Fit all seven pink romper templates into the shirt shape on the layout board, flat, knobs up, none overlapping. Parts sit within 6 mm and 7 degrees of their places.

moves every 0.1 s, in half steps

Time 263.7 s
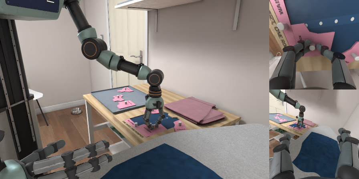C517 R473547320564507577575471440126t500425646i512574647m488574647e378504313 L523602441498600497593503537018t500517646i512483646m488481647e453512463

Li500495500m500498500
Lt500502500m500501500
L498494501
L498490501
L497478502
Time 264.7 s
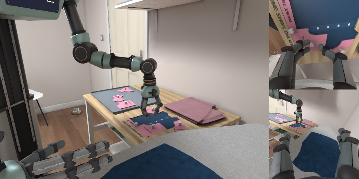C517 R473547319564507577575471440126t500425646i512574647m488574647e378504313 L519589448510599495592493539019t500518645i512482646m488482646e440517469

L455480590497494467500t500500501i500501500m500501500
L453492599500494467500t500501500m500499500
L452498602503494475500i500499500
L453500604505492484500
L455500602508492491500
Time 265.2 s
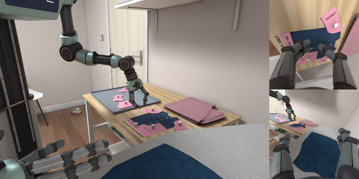C517 R473547320564507577575471440126t500425646i512574647m488574647e378504313 L508587474532595498585472544020t500519645i512482646m488482646e415517494

L455500600510492497500
L454500601511492501500
L454500601511492504500
L454498601507492510500
L455498602505492516500
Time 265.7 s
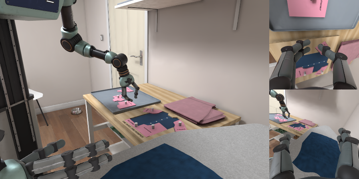C517 R473547320564507577575471440126t500425646i512574647m488574647e378504313 L496587502527596508583472548020t500519645i512482646m488482646e409505518

L458502600499492526500
L460504599493492530500
L466510587489494529500
L472520572487496525500
L482520546489496519500
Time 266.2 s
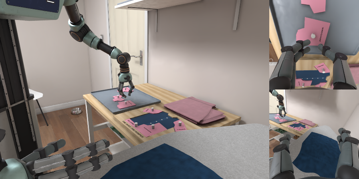C517 R473547320564507577575471440126t500425646i512574647m488574647e378504313 L486591524503600502584497553020t500519645i512482646m488482646e417491536

L488514524493498510500
L493508508
hold
hold
hold
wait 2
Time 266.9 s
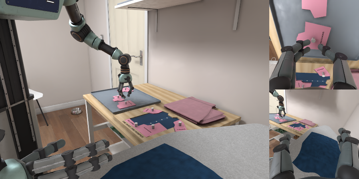C517 R473547320564507577575471440126t500425646i512574647m488574647e378504313 L485593526500600500584500554020t500519645i512482646m488482646e418492535

L497500500
hold
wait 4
L498510501
L497522502
L497534502
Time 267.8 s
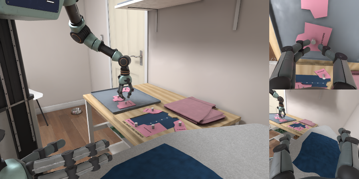C517 R473547320564507577575471440126t500425646i512574647m488574647e378504313 L485596526500600500584500554020t500519645i512482646m488482646e418494533

L498540501
L497536500
L499526498
hold
L498502501
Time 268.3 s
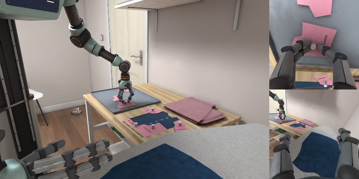C517 R473547320564507577575471440126t500425646i512574647m488574647e378504313 L485603526500600500584500554020t500519645i512482646m488482646e419500527

hold
Lt500496500i500504500m500504500
Li500505500m500505500
Lt500496500
Lt500496500i500505500m500505500
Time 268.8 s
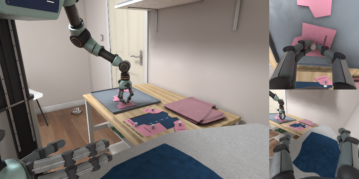C517 R473547320564507577575471440126t500425646i512574647m488574647e378504313 L485603526500600500584500554011t500515645i512486646m488486647e419500527

Lt500496500i500505500m500505500
Lt500496500i500505500m500505500
Lt500501500i500505500m500500499
Lt500498499i500501499m500502499
Lt500496499i500501499m500503499
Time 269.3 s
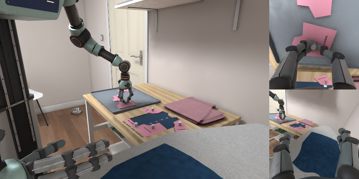C517 R473547320564507577575471440126t500425646i512574647m488574647e378504313 L485603526500600500584500554007t500513646i512490647m488488647e419500527

L497492500t500495498
L499482498
L498466501t500497499i500502499
L498452501i500503499
L497450500
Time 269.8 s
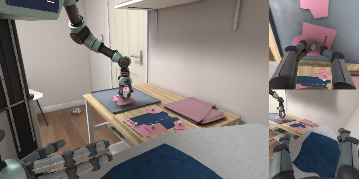C517 R473547320564507577575471440126t500425646i512574647m488574647e378504313 L485595526500600500584500554006t500512645i512490647m488489647e418495532

L499456498
L500472500
hold
hold
hold
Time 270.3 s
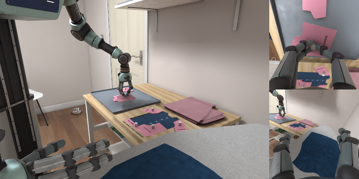C517 R473547320564507577575471440126t500425646i512574647m488574647e378504313 L485591526500600500584500554006t500512645i512490646m488489647e418490537

L499494496500496500500
L503490488500490500500
L510488470500478500500
L518488451500462500500
L528490428502444499500
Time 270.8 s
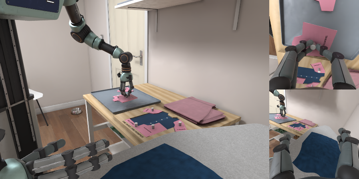C517 R473547320564507577575471440126t500425646i512574647m488574647e378504313 L488589518500600500570500571006t500512645i512490646m488489647e419493534

L535494410500430497500
L539498400499424498500
L539498400499422498500
L539498400499420498500
L539498402499422498500
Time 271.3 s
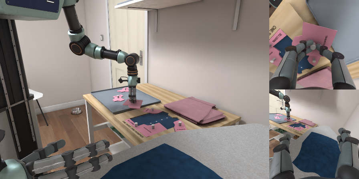C517 R473547320564507577575471440126t500425646i512574647m488574647e378504313 L499589492502600500507500600006t500512645i512490646m488489647e422510513

L540498401499422498500
L539498402499422498500
L535500408499428498500
L529504420498436497500
L524516439498452497500
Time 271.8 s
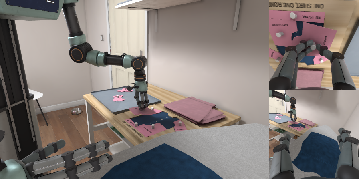C517 R473547319564507577575471440126t500425646i512574647m488574647e378504313 L509590467503600500445501583006t500512645i512490646m488489647e430518487

L515528463499468498500
L506536485
L500538497499494498500
L498526501
L498512501
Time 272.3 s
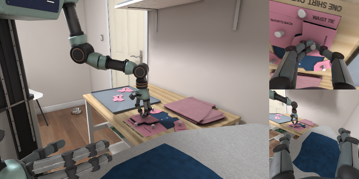C517 R473547320564507577575471440126t500425646i512574647m488574647e378504313 L510598464503600500436502577006t500512645i512490646m488489647e433518481

L498504501
hold
hold
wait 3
L498498504
hold
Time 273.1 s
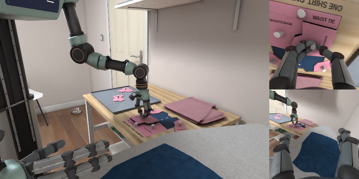C517 R473547320564507577575471440126t500425646i512574647m488574647e378504313 L510599464504600500436502577006t500512645i512490646m488489647e433518481

hold
hold
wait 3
L497500500500500503500
L499500498
L499502498
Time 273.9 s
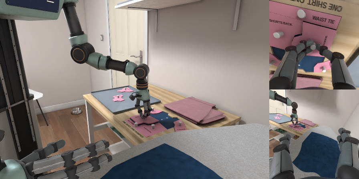C517 R473547320564507577575471440126t500425646i512574647m488574647e378504313 L510599464502600500436501577006t500512645i512490646m488489647e434518480

L500502500
L498504501
L498506501
L496508501
L496506501
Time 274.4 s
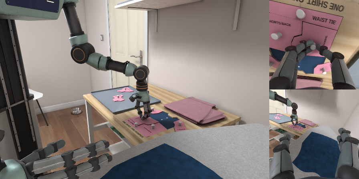C517 R473547320564507577575471440126t500425646i512574647m488574647e378504313 L510601463502600500436501577006t500512645i512490646m488489647e435518480

hold
L498502501t500498499i500501500
Lt500499500m500501500
Lt500501500i500499500m500499500
L498500501t500503500i500498500m500497500
Lt500504500i500496500m500496500
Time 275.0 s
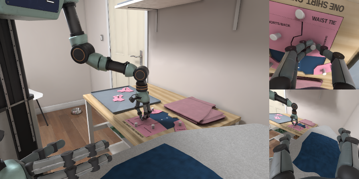C517 R473547320564507577575471440126t500425646i512574647m488574647e378504313 L510601463502600500436501577008t500513645i512489647m488488647e435518480

Lt500505500i500495500m500495500
Lt500504500i500494500m500495500
hold
hold
L498494501
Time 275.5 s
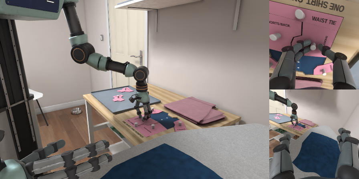C517 R473547320564507577575471440126t500425646i512574647m488574647e378504313 L510602463502600500436501577019t500519645i512483647m488482647e435518480

L498486501
L500472503
L496460505
L491454514501498494500
L485452529500496490500
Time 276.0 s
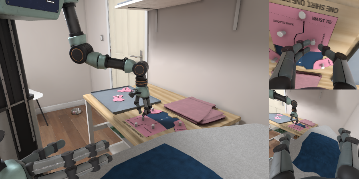C517 R473547320564507577575471440126t500425646i512574647m488574647e378504313 L509594464504600501436502577019t500519645i512482647m488482647e431519482

L473462553499492483500
L464472575501488474500
L455486590503486470500
L453496596505486471500
L453500599507486477500
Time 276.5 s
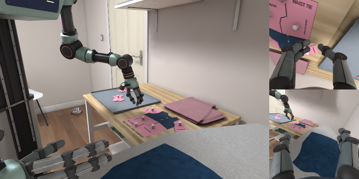C517 R473547320564507577575471440126t500425646i512574647m488574647e378504313 L500588485526597504430516570019t500519645i512482647m488482647e411513505

L456498594508486484500
L456500597508484494500
L457500598508482501500
L457500598508482504500
L455500600508484504500
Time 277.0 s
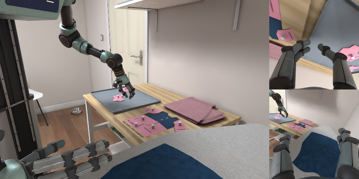C517 R473547320564507577575471440126t500425646i512574647m488574647e378504313 L489587511530594516421515560019t500519645i512482647m488482647e404498527

L454498601505484506500
L455498600503484510500
L457500598497484515500
L455500600489484519500
L460500593483486521500
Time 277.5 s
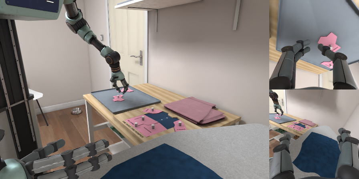C517 R473547320564507577575471440126t500425646i512574647m488574647e378504313 L477588537517597518412506548019t500519645i512482647m488482647e412477545

L462502589479488521500
L470508576479488519500
L474518565481490515500
L480520543484492509500
L486516521
